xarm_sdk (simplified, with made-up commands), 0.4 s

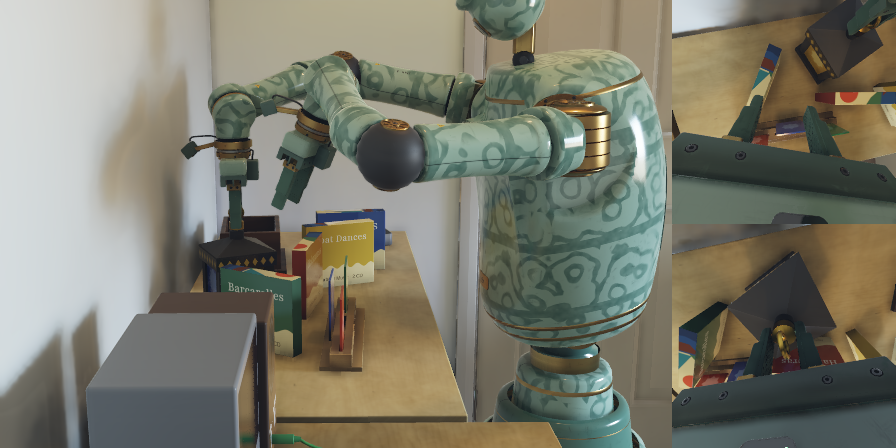R 603 -124 942, -1 1 -100, -2 -100 -1, 27. L 511 47 1016, 35 -18 -92, -47 -88 -1, 51. Base. Camera 554 1550 1310, -8 -97 -22, -100 8 0
right.set_servo_cartesian([603.1, -123.8, 942.3, -179.7, 0.6, -1.1])
right.set_gripper_position(205)
left.set_servo_cartesian([511.5, 46.7, 1015.9, -179.6, -23.2, -28.3])
left.set_gripper_position(391)
base.move(0.0, 0.0, 0.0)

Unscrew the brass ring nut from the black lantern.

right.set_servo_cartesian([603.4, -124.4, 942.2, -179.9, 0.5, -44.0])
right.set_gripper_position(305)
left.set_servo_cartesian([511.0, 46.7, 1015.9, -179.6, -23.2, -28.3])
